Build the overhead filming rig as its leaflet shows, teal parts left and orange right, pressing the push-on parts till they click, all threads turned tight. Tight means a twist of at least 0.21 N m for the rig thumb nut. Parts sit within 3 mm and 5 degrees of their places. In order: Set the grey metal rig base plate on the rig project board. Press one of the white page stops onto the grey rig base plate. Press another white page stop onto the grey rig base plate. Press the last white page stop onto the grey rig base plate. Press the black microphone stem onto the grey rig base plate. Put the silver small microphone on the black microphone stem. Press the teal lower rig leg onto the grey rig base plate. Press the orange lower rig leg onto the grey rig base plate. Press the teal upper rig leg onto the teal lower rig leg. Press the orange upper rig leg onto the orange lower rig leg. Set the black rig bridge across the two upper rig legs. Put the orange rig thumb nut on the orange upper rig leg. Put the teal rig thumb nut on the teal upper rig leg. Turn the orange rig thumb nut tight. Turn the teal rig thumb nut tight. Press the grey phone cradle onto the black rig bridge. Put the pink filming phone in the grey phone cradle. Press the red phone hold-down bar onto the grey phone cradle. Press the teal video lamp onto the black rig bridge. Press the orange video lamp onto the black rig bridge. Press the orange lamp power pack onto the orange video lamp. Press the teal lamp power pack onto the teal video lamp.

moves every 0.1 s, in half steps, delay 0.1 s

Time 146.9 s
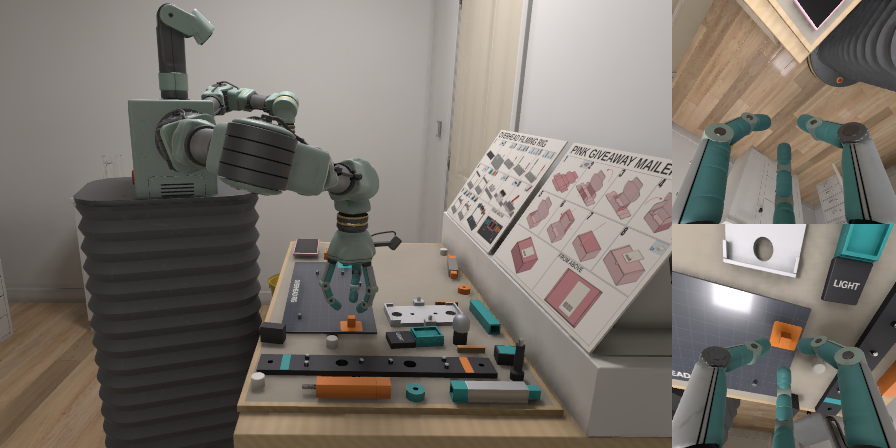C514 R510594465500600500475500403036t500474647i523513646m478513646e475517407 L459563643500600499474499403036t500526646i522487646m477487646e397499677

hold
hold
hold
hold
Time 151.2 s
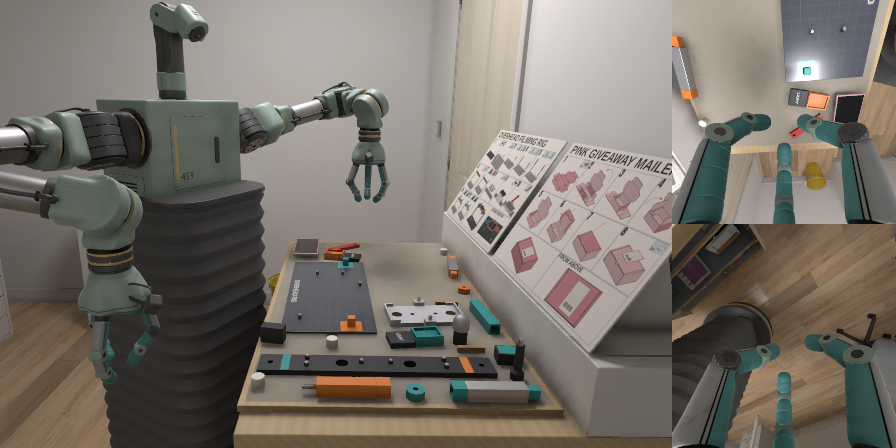C514 R422595409500600500411500455039t500491642i532518647m469518647e355517397 L523562567500600500411500455036t500526646i522487646m477487646e505499635

Rt500518484
Rt500515485
Rt500513487
Rt500512483
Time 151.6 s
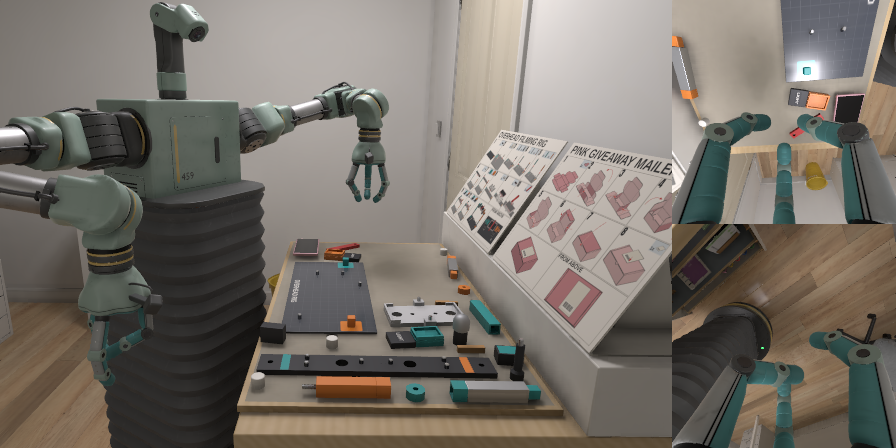C514 R422595409500600500411500455050t500517621i535521647m465521647e355517397 L523562567500600500411500455036t500526646i522487646m477487646e505499635

Rt500507488
hold
Rt500500496
Rt500500497
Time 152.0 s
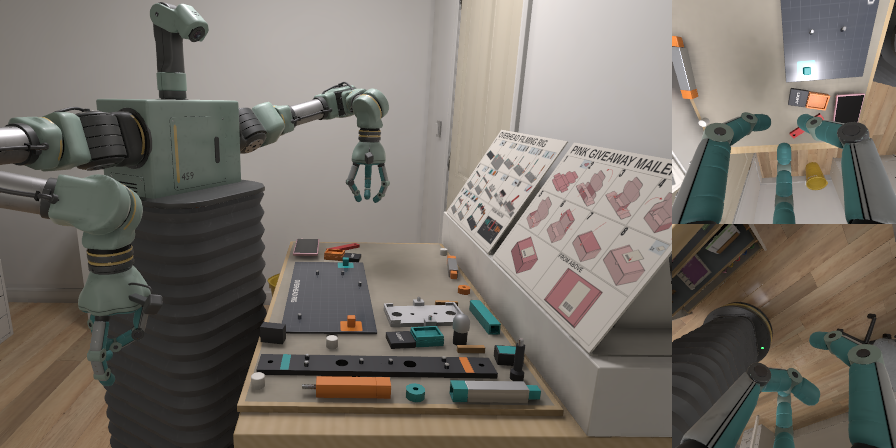C514 R422595409500600500411500455057t500528605i536521647m465521647e355517397 L523562567500600500411500455036t500526646i522487646m477487646e505499635

Rt500500496
R505496507500496500500t500500496
R515496516497492500500t500500496
R535492535494482503500t500500498
R559490560492470503500
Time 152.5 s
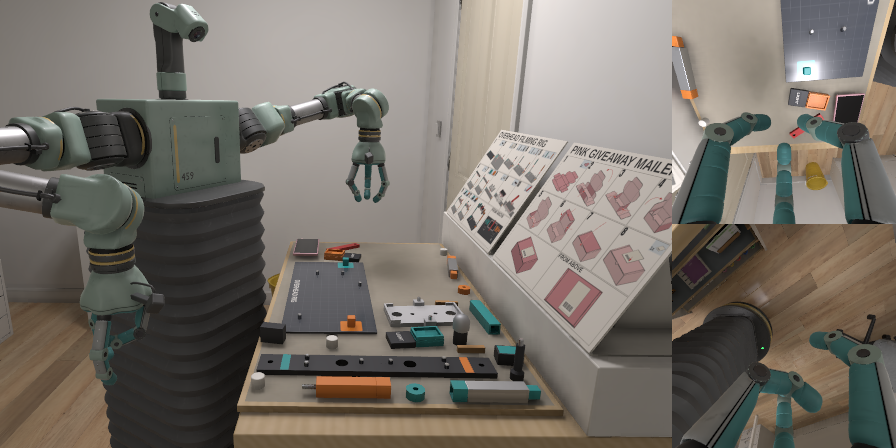C514 R423595409500600500412500453057t500528599i536521647m465521647e356517396 L523562567500600500411500455036t500526646i522487646m477487646e505499635

R581486580487458505500
R596484594486450506500t500500501
R603484601486446506500t500500502e694464502
R603484603486444506500e700462522
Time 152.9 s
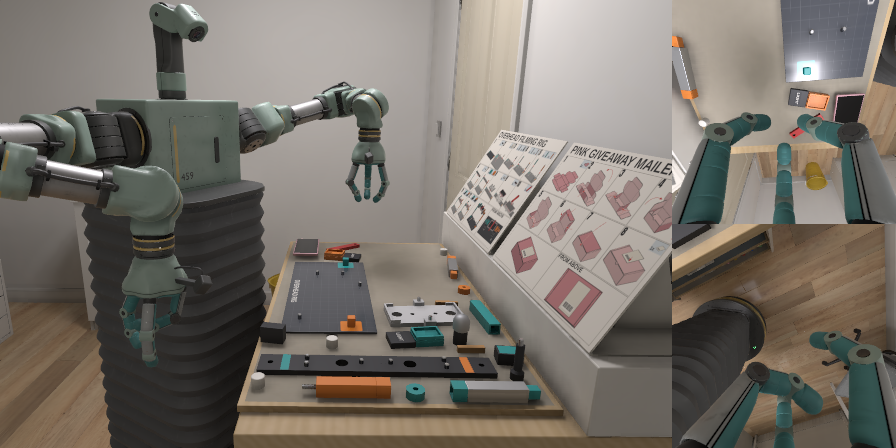C514 R435593420498600493423494436057t500528599i536521647m465521647e376513393 L523562567500600500411500455036t500526646i522487646m477487646e505499635

R605484605485444508500t500500502
R605484605486444509500t500501502
R606484603486444512500
R605484602486444512500
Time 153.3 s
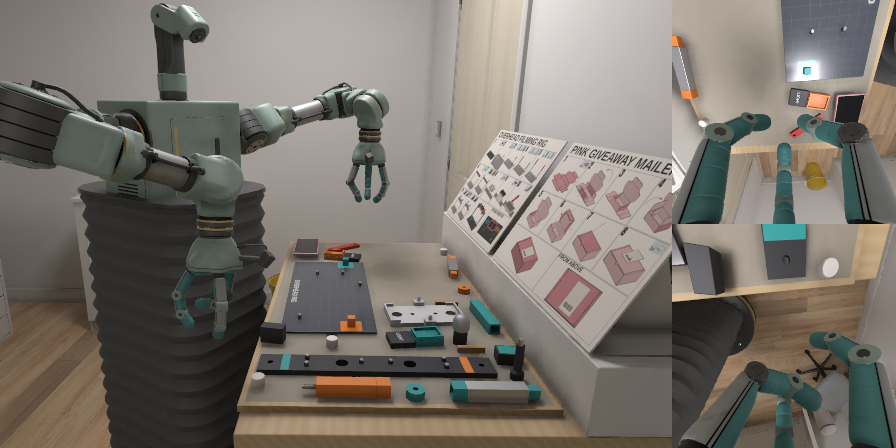C514 R452591436496599484447485417057t500528602i536521647m465521647e410506398 L523562567500600500411500455036t500526646i522487646m477487646e505500635

R596490597488448513500
R583498584491456510500
R561506564493468507500
R536514538494480503500
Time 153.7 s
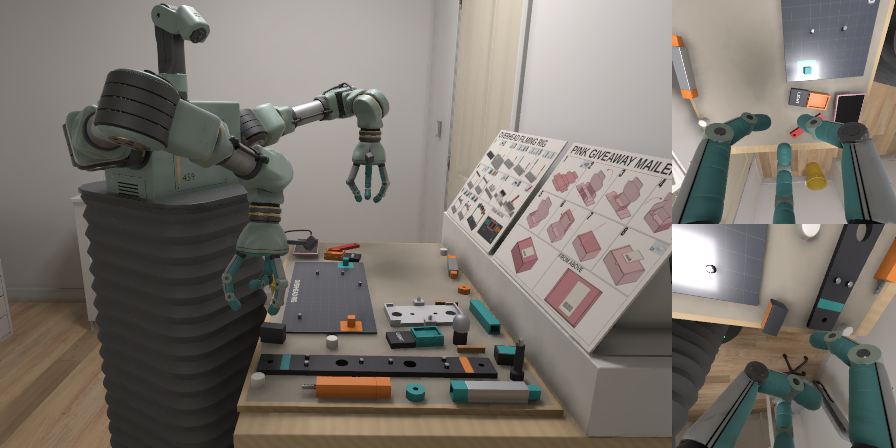C514 R469589452495597476475475406058t500529602i536521647m465521647e437502413 L523562567499600500411500455036t500526646i522487646m477487646e505499635

R516512518
R504508504500494500500
R500502500500498500500
hold
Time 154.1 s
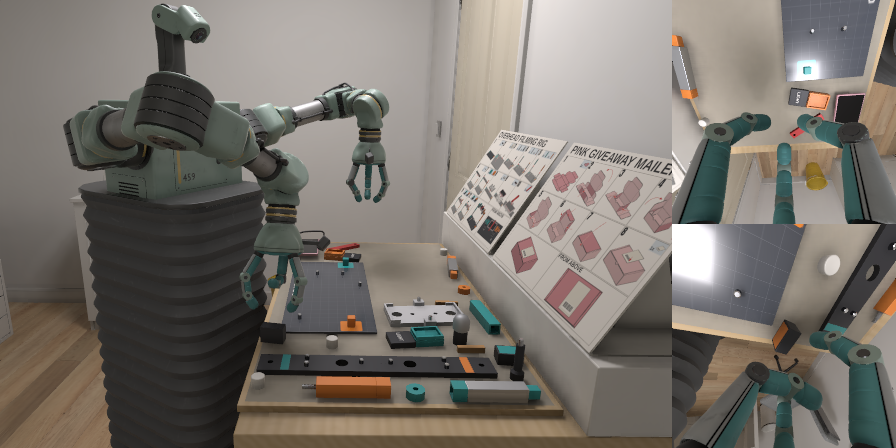C514 R474591457496596473484472405058t500529602i536521647m465521647e444503419 L523562567500600500411500455036t500526646i522487646m477487646e505499635

hold
hold
hold
hold
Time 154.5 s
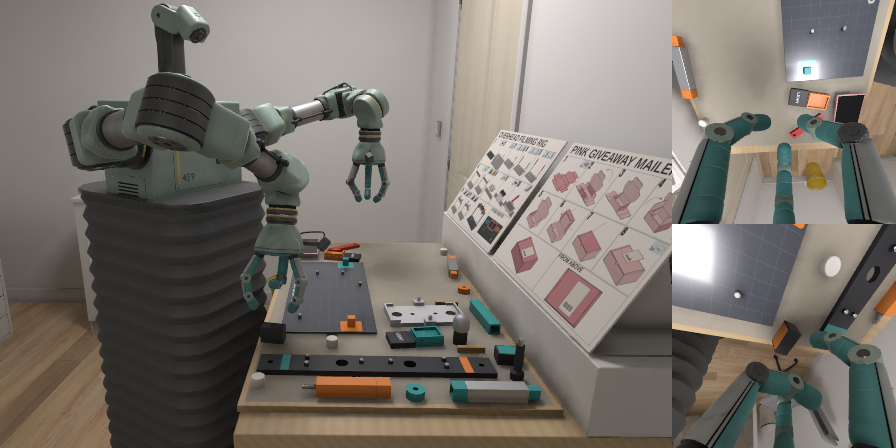C514 R474592457495596473485472405058t500529602i536521647m465521647e444503419 L523562567499600500411500455036t500526646i522487646m477487646e505499635

hold
hold
hold
R497498497
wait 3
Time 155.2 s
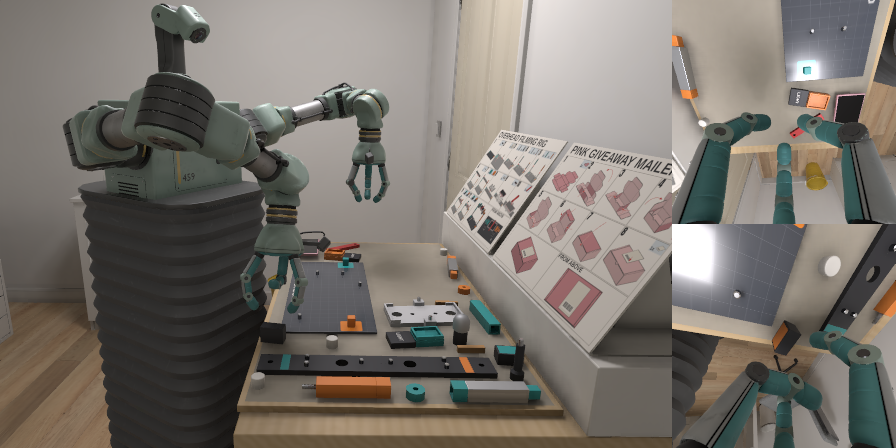C514 R474592457495596473485472405058t500529602i536521647m465521647e444503419 L523562567499600500411500455036t500526646i522487646m477487646e505499635

R496498499
hold
R496500499
R496506499
R496516499
R496530499500502500500
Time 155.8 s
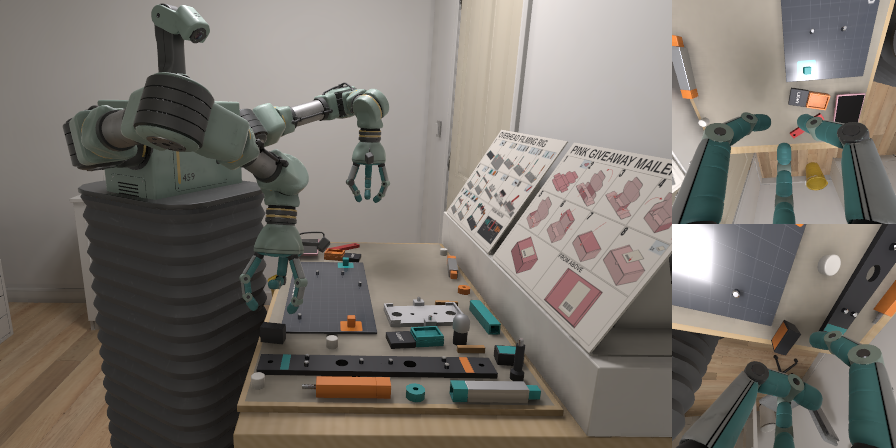C514 R474592456495596473485472405058t500529602i536521647m465521647e444504419 L523562567499600500411500455036t500526646i522487646m477487646e505499635

R496542499
R494552500
R494554500499502499500
R497546500
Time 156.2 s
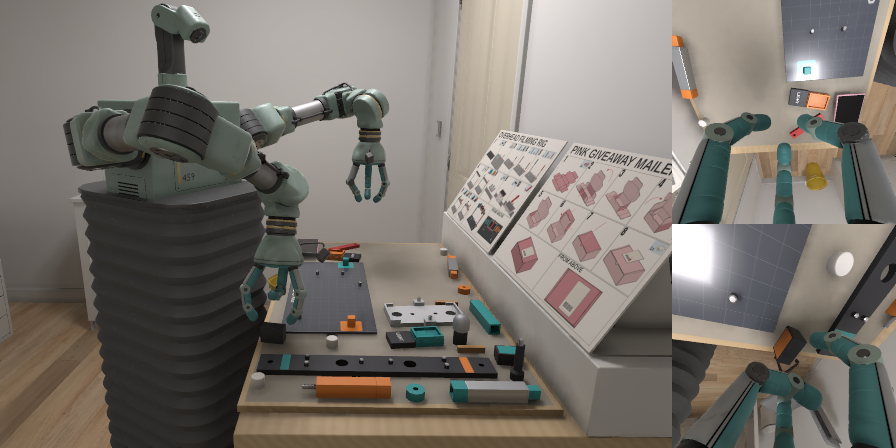C514 R474598456495596473484472405058t500529602i536521647m465521647e445508419 L523562567499600500411500455036t500526646i522487646m477487646e505499635

R497534500
hold
hold
hold
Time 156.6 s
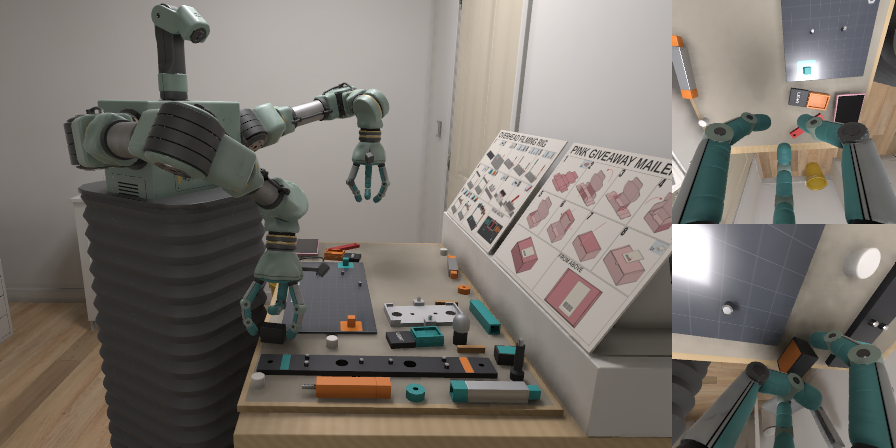C514 R474605456495596472483472406058t500529602i536521647m465521647e446513420 L523562567499600500411500455036t500526646i522487646m477487646e505499635

hold
Ri496497500m504497500
Ri497498501m503498501
Ri494497499m506496499
Ri494497499m506496499
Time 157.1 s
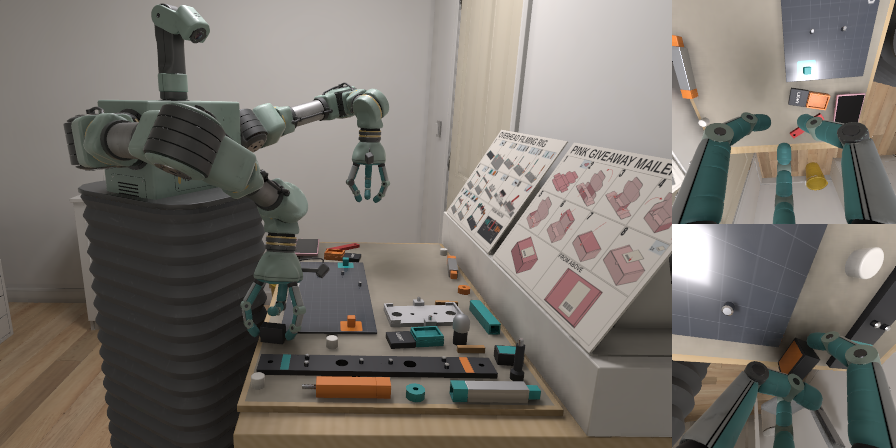C514 R474605456495596472483472406054t500529602i533519647m467519647e446513420 L523562567499600500411500455036t500526646i522487646m477487646e505499635

Ri493496499m506496499
Rm505497499
Ri494497499m506497499
Ri494497499m506498499
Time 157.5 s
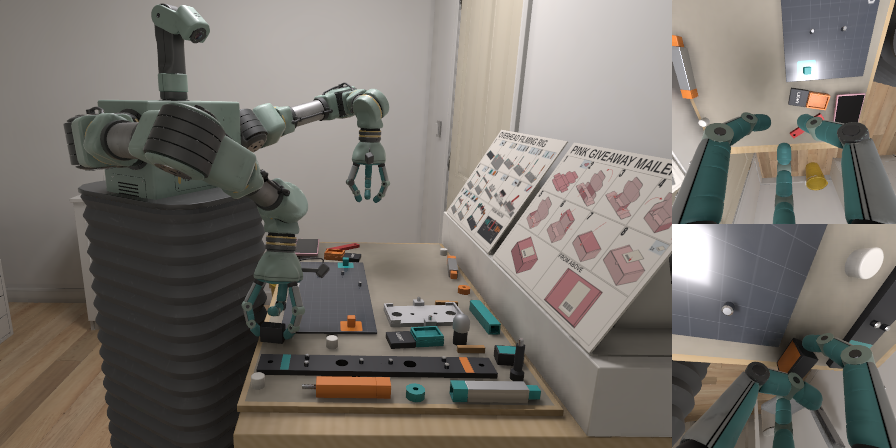C514 R474605456495596472483472406046t500529602i528515646m472515646e446513420 L523562567499600500411500455036t500526646i522487646m477487646e505499635

Ri494498498
hold
hold
R497492500i494500499
R496482499
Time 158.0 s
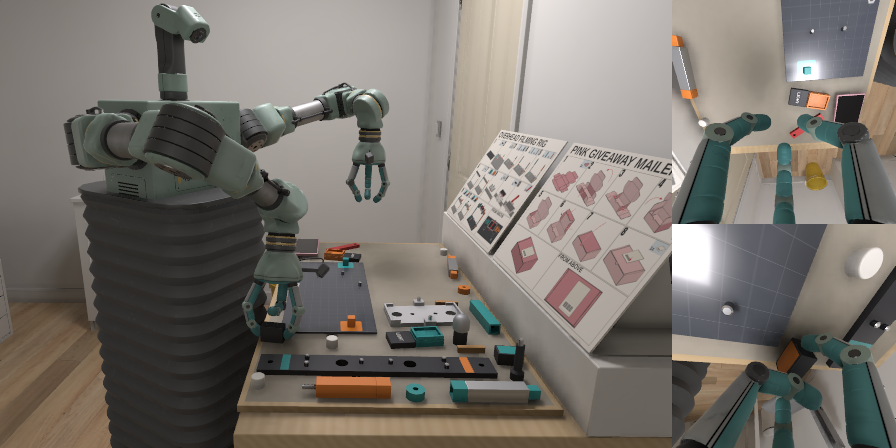C514 R474605456495596472483472406045t500529602i528514646m472514646e446513420 L523562567499600500411500455036t500526646i522487646m477487646e505499635

R498470496507500498500
R501460493514500497500
R504462487530500495500
R508468483545500493500
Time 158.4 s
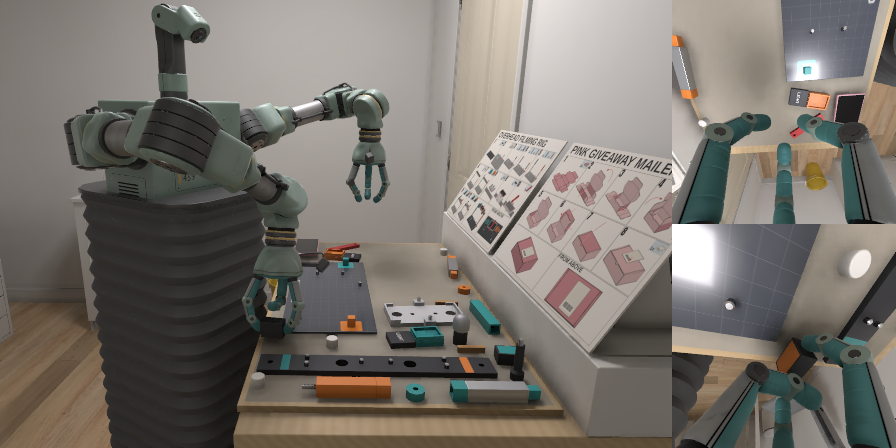C514 R474602456496597475483475405046t500529602i528515646m472514646e444511418 L523562567499600500411500455036t500526646i522487646m477487646e505499635

R510476477558500491500
R513482474565500489500
R513484474567500489500
R516486474570500489500
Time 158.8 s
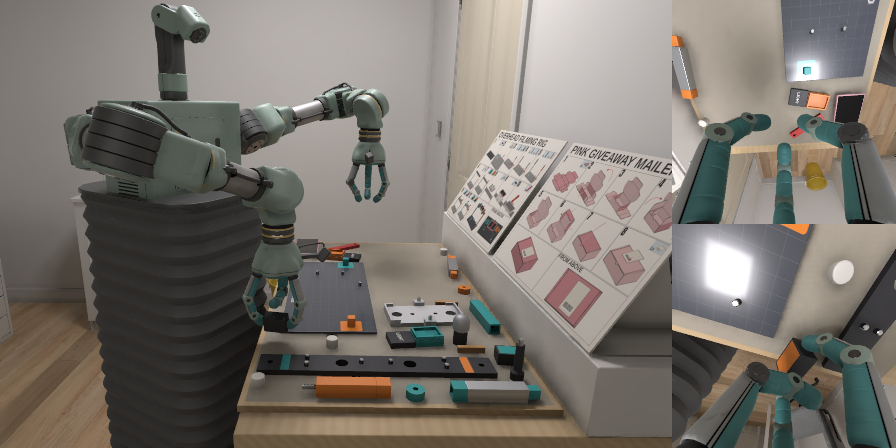C514 R476597454500600503483503402045t500529602i528515646m472514646e428514406 L523562567500600500411500455036t500526646i522487646m477487646e505499635

R516486474570500489500
R516488474569500487500
R516488474569500487500
R516490474569500487500
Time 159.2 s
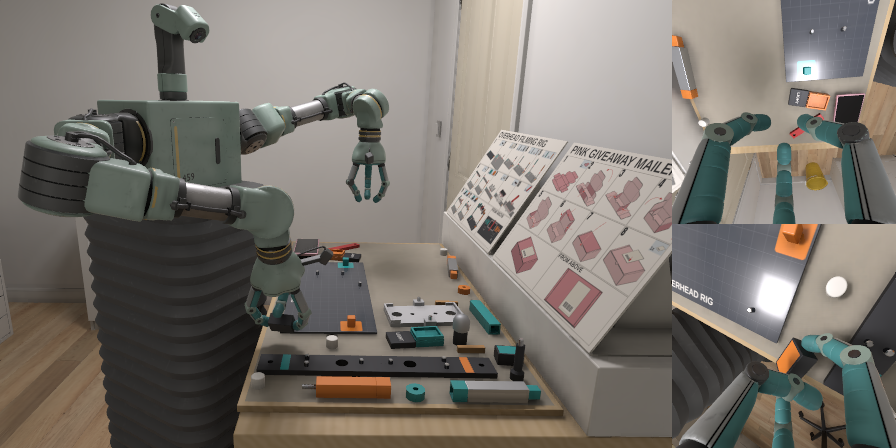C514 R479595451506591541484542411046t500529602i528515646m472514646e413524398 L523562567499600500411500455036t500526646i522487646m477487646e505500635

R515490475569500487500
R515492478567500486500
R512498481559500486500
R511506485548500490500
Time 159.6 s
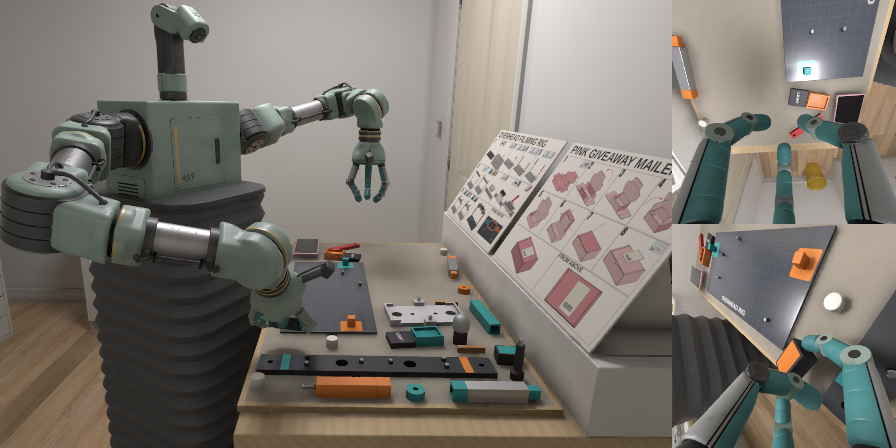C514 R482594448511568572488573433046t500529602i528515646m472514646e407536397 L523562567500600500411500455036t500526646i522487646m477487646e505500635

R507512493531500493500
R503516497518500495500
hold
R497506500503500500500
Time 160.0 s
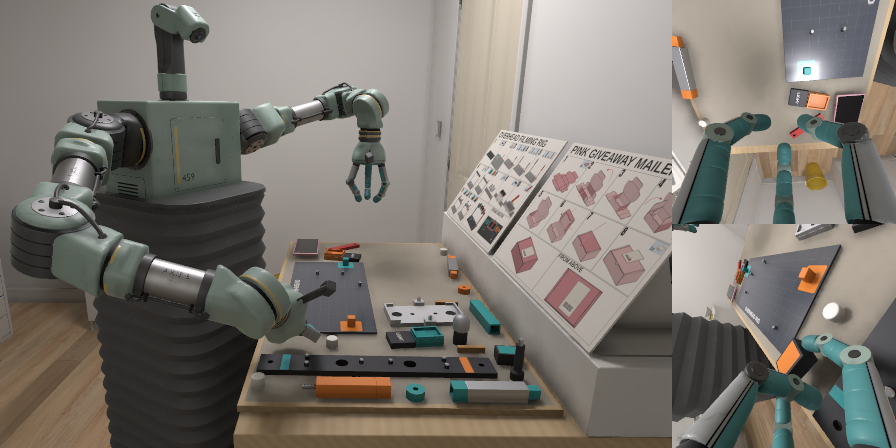C514 R484595446514550585492587451046t500529602i528516646m472514646e408544400 L523562567500600500411500455036t500526646i522487646m477487646e505500635

hold
hold
hold
hold
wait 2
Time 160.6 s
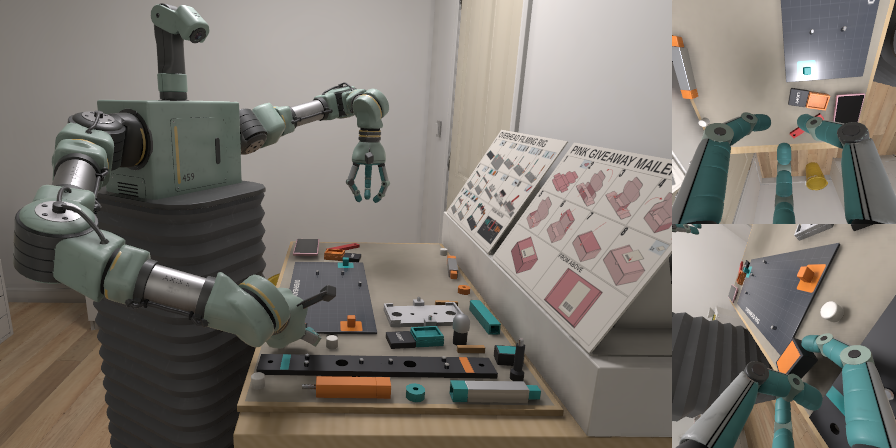C514 R484596446514549586492587452046t500529602i528516646m472514646e408545400 L523562567500600500411500455036t500526646i522487646m477487646e505500635

R497496503
hold
hold
R499496501
hold
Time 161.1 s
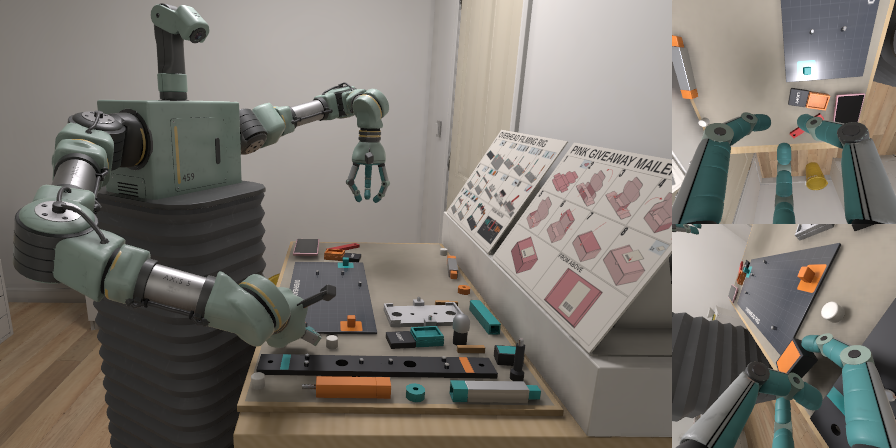C514 R484596446514549586492587452046t500529602i528516646m472514646e408545400 L523562567500600500411500455036t500526646i522487646m477487646e505500635

hold
hold
R497502500
R497508500
R499516501499498499500
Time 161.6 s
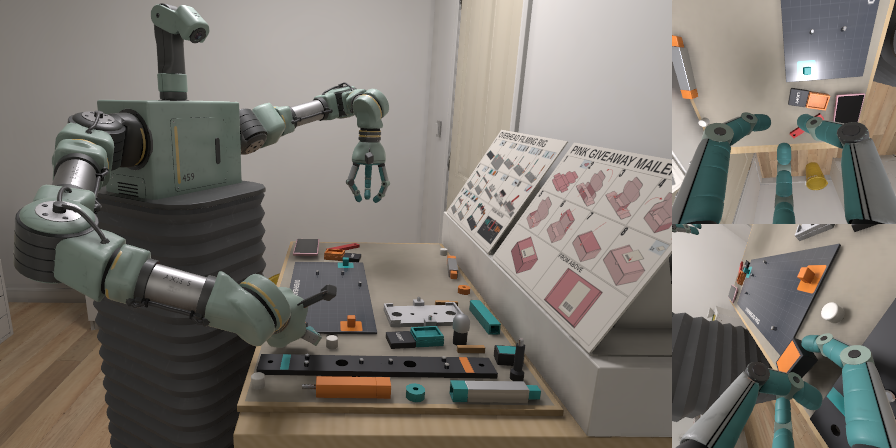C514 R484596446514549586492587452046t500529602i528516646m472514646e408545400 L523562567500600500411500455036t500526646i522487646m477487646e505500635

R499522501
R497524503
R496522502
R497516500
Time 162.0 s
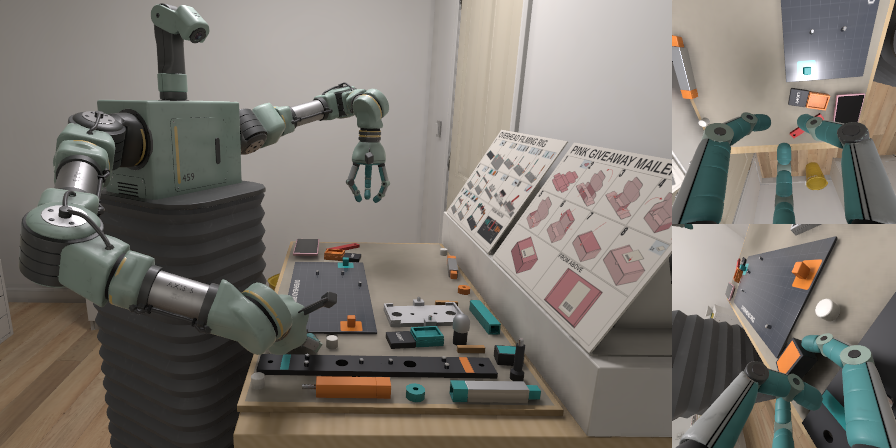C514 R484600446514549586492587451046t500529602i528516646m472514646e409546401 L523562567500600500411500455036t500526646i522487646m477487646e505500635

R497510500
hold
hold
hold
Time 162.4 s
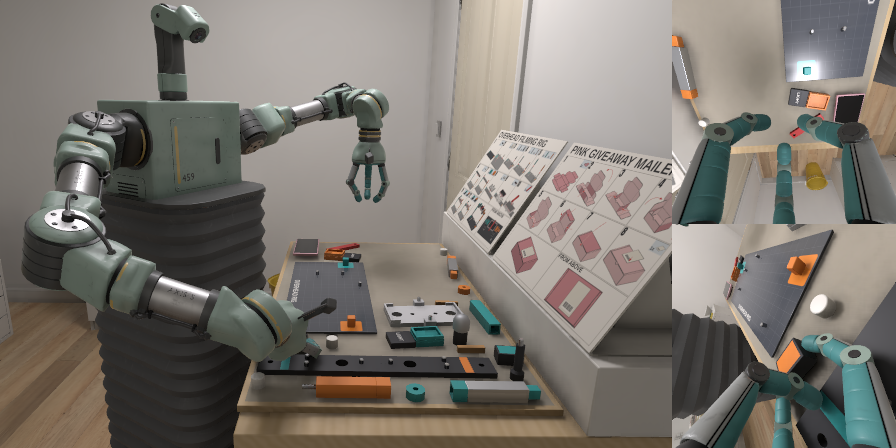C514 R484602446514549586492587451046t500529602i528515646m472514646e409548401 L523562567500600500411500455036t500526646i522487646m477487646e505500635

R499498501
hold
hold
Ri505503500m495503500
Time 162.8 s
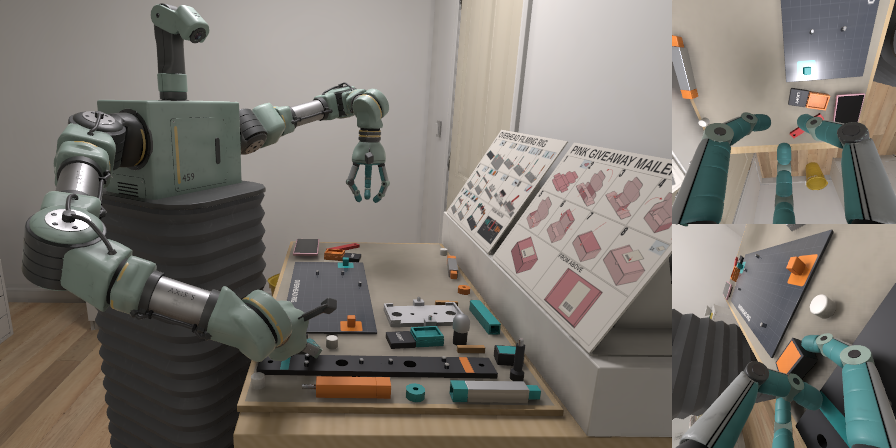C514 R484602446514549586492587451046t500529602i528515646m472514646e410548401 L523562567500600500411500455036t500526646i522487646m477487646e505500635

hold
hold
Ri505503500m495503500
Ri505504500m495503500
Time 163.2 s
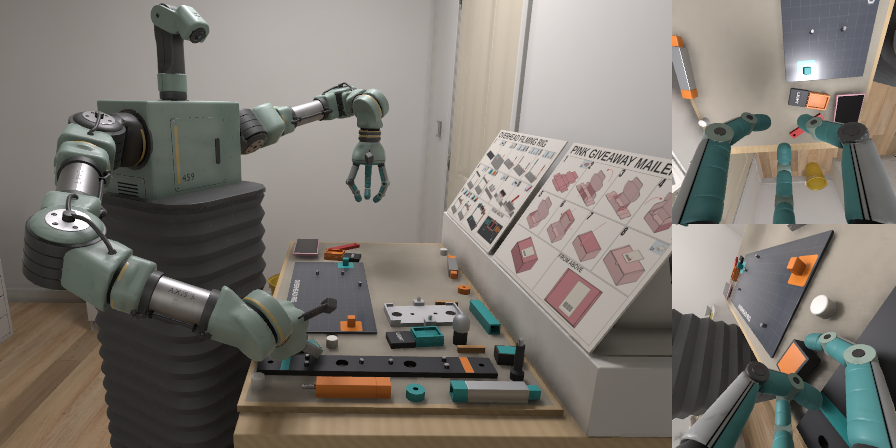C514 R484602447514549586493587451052t500529602i532517646m467517646e410548401 L523562567500600500411500455036t500526646i522487646m477487646e505500635

Ri505505500m495503500
Ri505506500
Ri505507501
Ri505507501
Ri505507500
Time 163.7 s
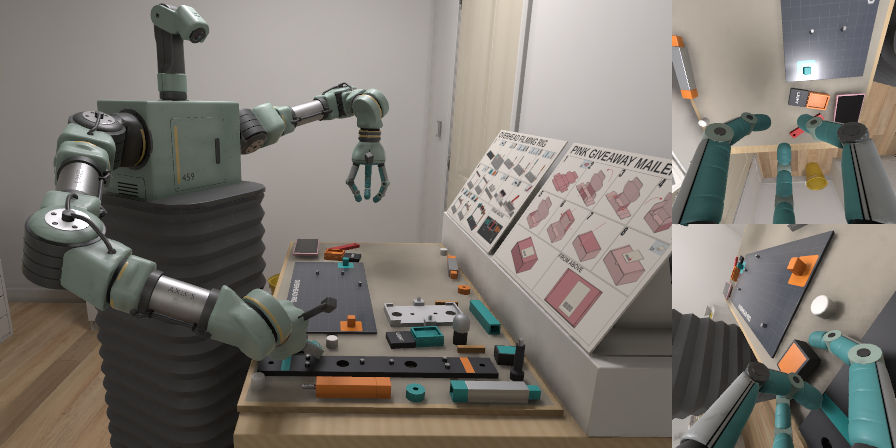C514 R484602447514550586493587451060t500529602i537520647m462520646e410548401 L523562567500600500411500455036t500526646i522487646m477487646e505500635

hold
Ri502505499
Ri500504499
Ri499503499
R497498497i498502499
R497494494i497501500
R494486489i497500500
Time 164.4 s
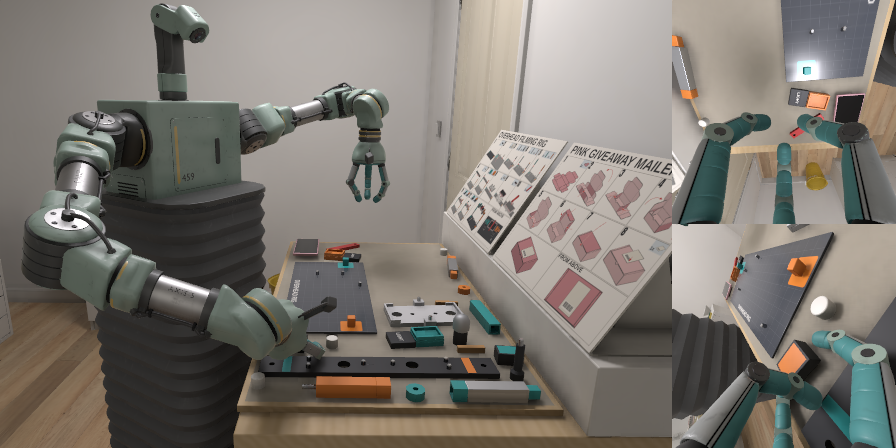C514 R484602446514550586493587451061t500529602i538522646m462520646e409547401 L523562567499600500411500455036t500526646i522487646m477487646e505500635

R494476480i498499501
R492462473
R493450472i501499501m500501500
R493448475i502500500
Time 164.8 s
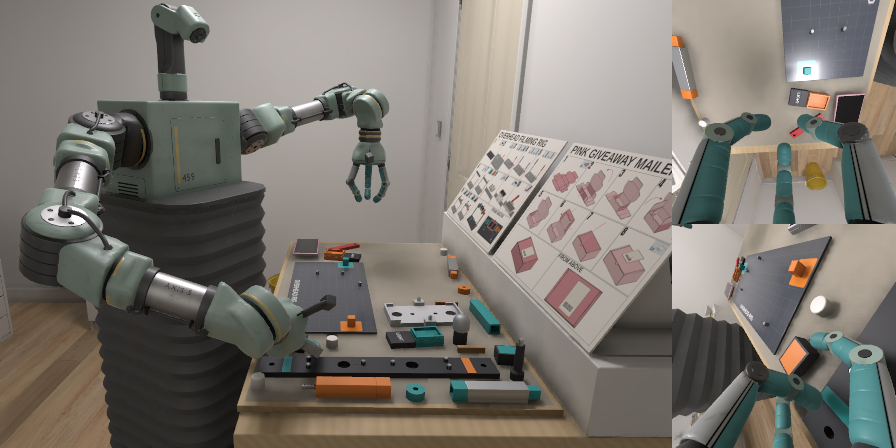C514 R484599444514550586493587451059t500529602i535521646m462520646e409546401 L523562567499600500411500455036t500526646i522487646m477487646e505500635

R495454485m501501500
R497466492
hold
hold
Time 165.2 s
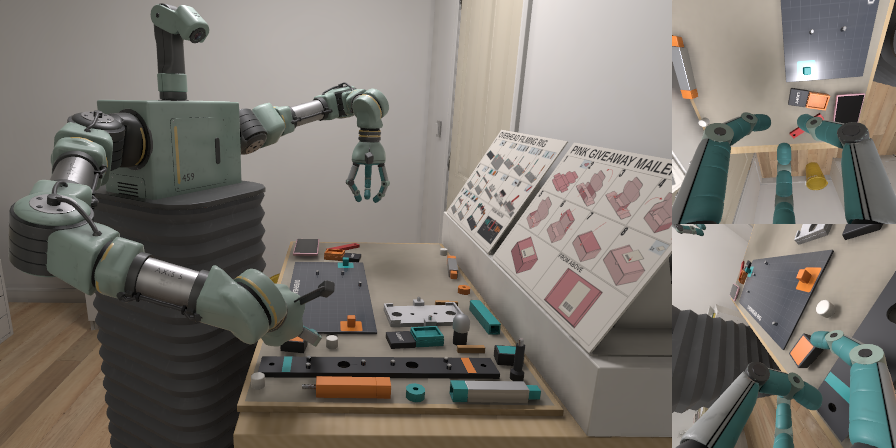C514 R483592440514550586492587451060t500529602i537521646m463521646e407542399 L523562567500600500411500455036t500526646i522487646m477487646e505500635

R497496500
hold
hold
R496498496493496496500t500488518i497498500m503498500
R493498490486492492500t500451543i490494500m510494500
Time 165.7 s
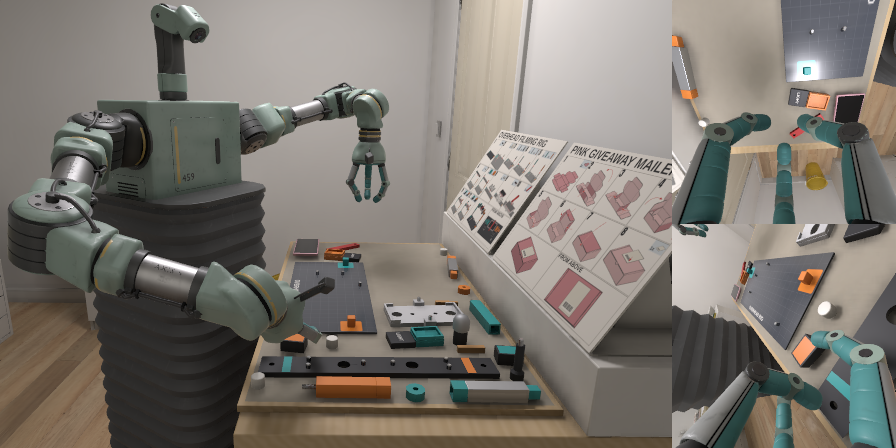C514 R483591440514549586492587451060t500529602i537521646m463521646e407541399 L523562567500600500411500455036t500526646i522487646m477487646e505500635

R489496482474486487500t500449540i490494500m510494500e503466494
R485496475462480482500t500460524i490494500m510494500
R482494467451474477500t500484506i496498500m504498500
R480494463445470474500t500496501i493496500m507496500
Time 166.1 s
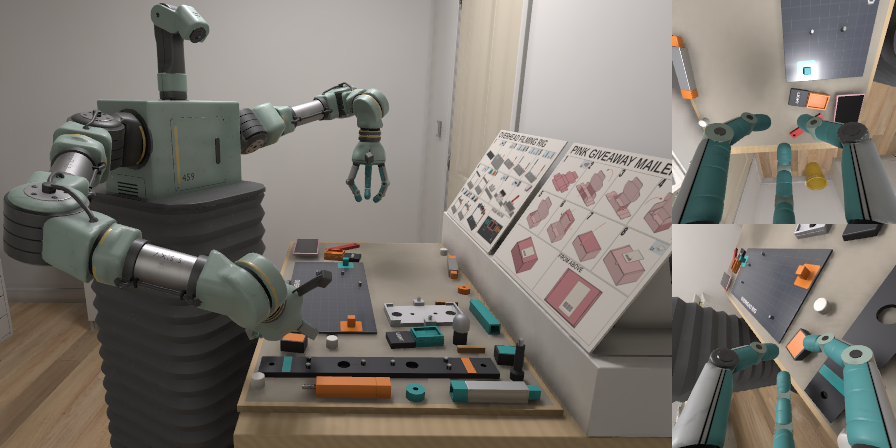C514 R482591437512559580501580441040t500480645i528516646m472516646e407537398 L523562567500600500411500455036t500526646i522487646m477487646e505499635

R479494461444466475500
R480494460444462478500m504498500
R480494463444460481500t500499500i498499500
R480494460443458483500
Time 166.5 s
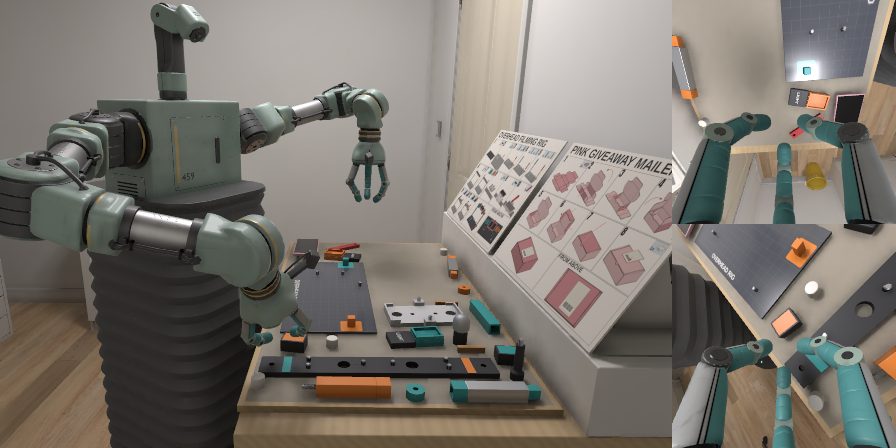C514 R478591431508580560524557421033t500476646i522512646m478512646e404529396 L523562567500600500411500455036t500526646i522487646m477487646e505499635

R479496461444456487500
R479496461444454490500
R480496463446454494500
R482498464448454498500
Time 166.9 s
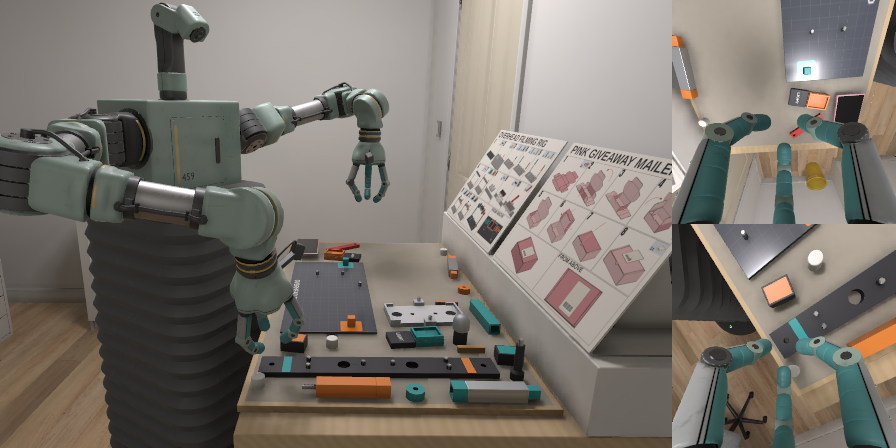C514 R475591423504594533548528417033t500476646i521512646m478512646e404521395 L523562567499600500411500455036t500526646i522487646m477487646e505499635

R483504468453458498500
R485512472462466500500
R489518482473476500500
R493518490
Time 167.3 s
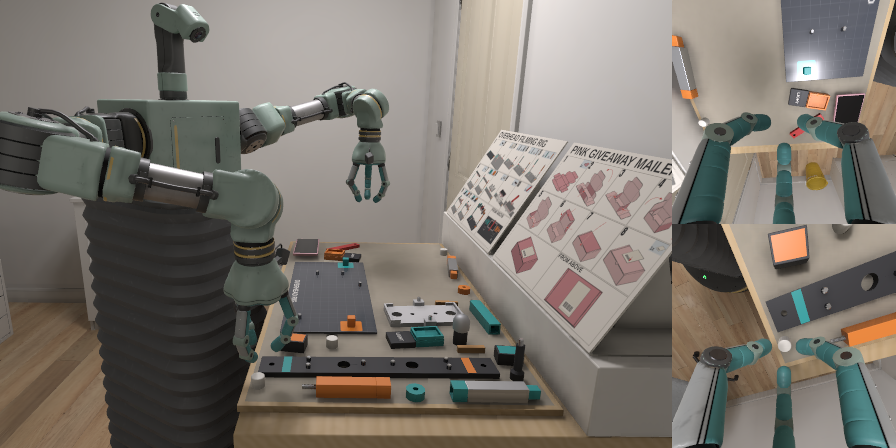C514 R473592417501600507567505426033t500476646i521512646m478512646e406515396 L523562567500600500411500455036t500526646i522487646m477487646e505499635

R496512496493494499500
R496506499497498500500
hold
hold
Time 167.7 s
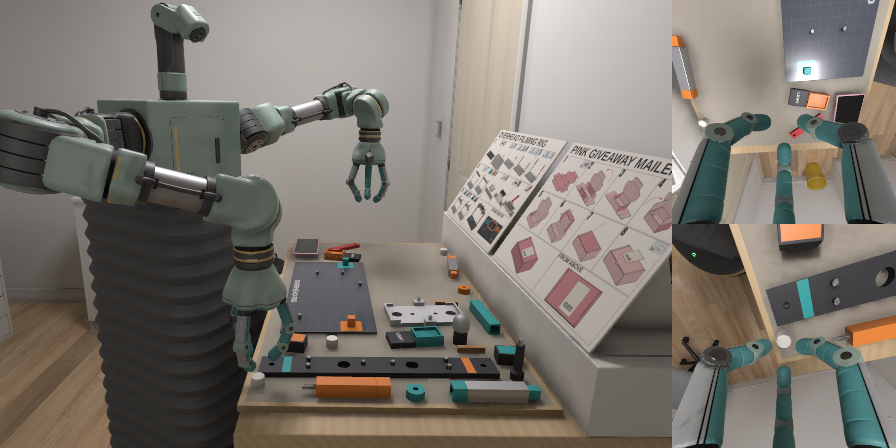C514 R472595415500600500571500430033t500476646i521512646m478512646e407515396 L523562567500600500411500455036t500526646i522487646m477487646e505499635

hold
R497502500
R497508500
R497520500
R499528501
